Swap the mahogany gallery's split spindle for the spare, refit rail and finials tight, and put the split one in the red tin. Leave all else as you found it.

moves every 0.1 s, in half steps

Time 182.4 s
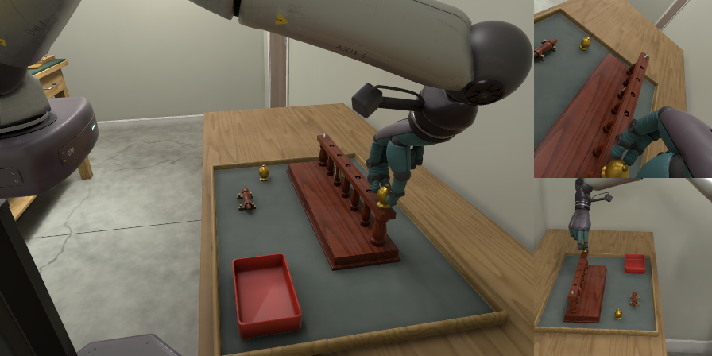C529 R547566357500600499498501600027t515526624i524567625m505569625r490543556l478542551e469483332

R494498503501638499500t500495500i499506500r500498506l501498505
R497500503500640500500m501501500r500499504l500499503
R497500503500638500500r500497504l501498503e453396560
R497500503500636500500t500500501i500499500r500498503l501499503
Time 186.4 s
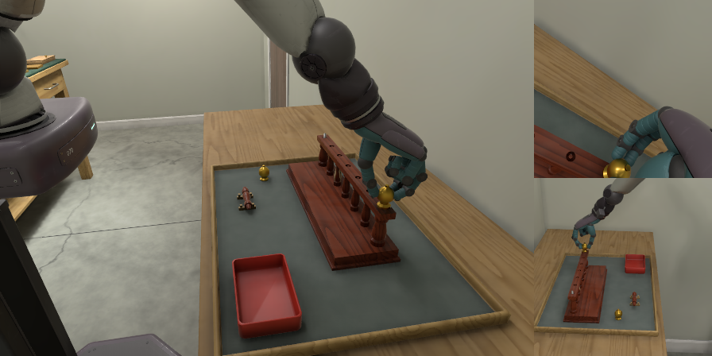C529 R547566358499600498599502512018t516532623i523564624m506565624r490543556l478542551e457453356

R501498496504386498500
R501498496504372498500
R501498496504364498500
R500498494506362500500
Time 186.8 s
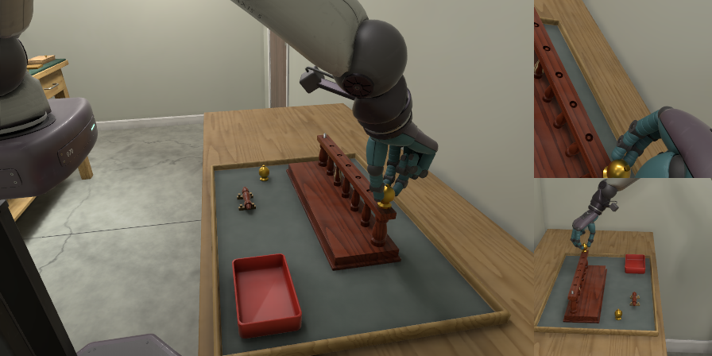C529 R547566358500600499567501574018t515532623i523563624m506565624r490543556l478542551e458465333

R500498494504362501500
R497500494501362501500
R497500494501362501500
R496500496501384501500
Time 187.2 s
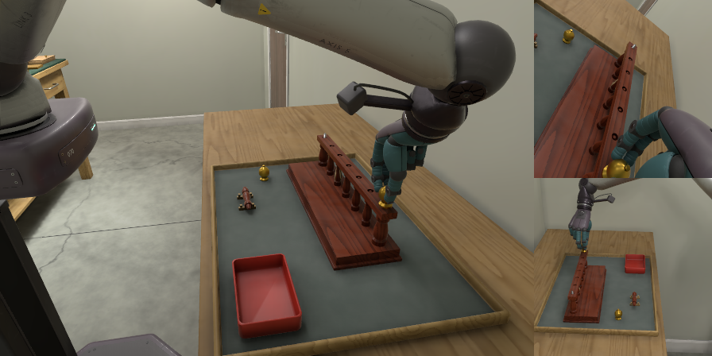C529 R548566357501600499492501600018t515532623i523564624m506565625r490543556l478542551e470485332

R494500497502426504500
hold
hold
hold
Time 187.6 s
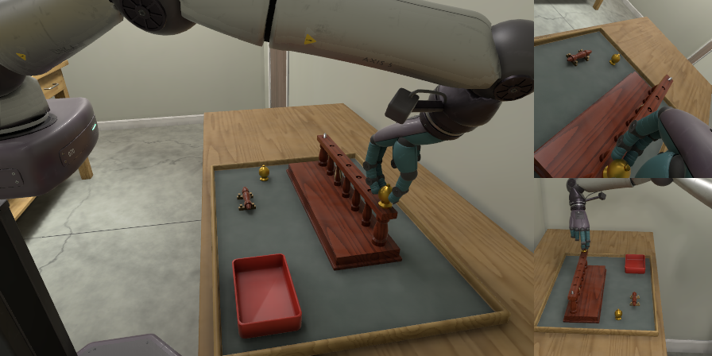C529 R548566357500600500461500592018t515532623i523564624m506566625r490543556l478542551e476494339

hold
R496490499
R496482499
R496470499
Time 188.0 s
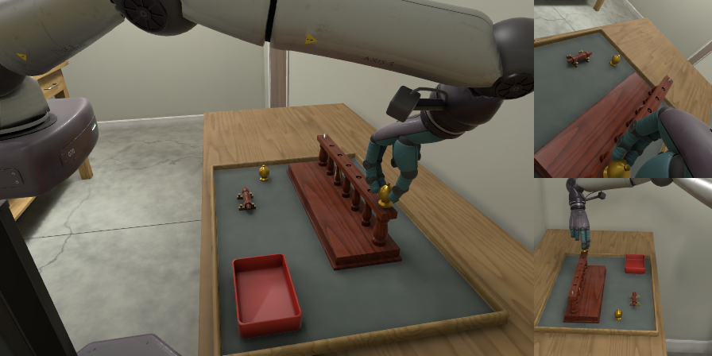C529 R547565357500600500460500592018t515532623i523564625m506566625r490543556l478542551e476494339

R496468499t501518493i500494498m500491496
R496474499t500514495i500496499m500493497
hold
R497494500t500513496m500491497
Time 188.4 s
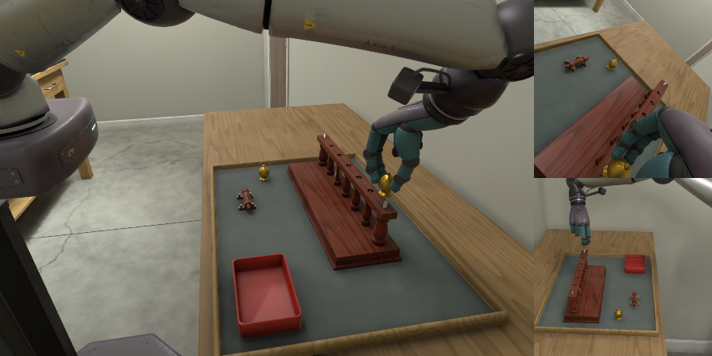C529 R547561357499600500461500592018t515532623i524564625m506567625r490543556l478542551e476492339

hold
hold
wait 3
R499500501
R497500503
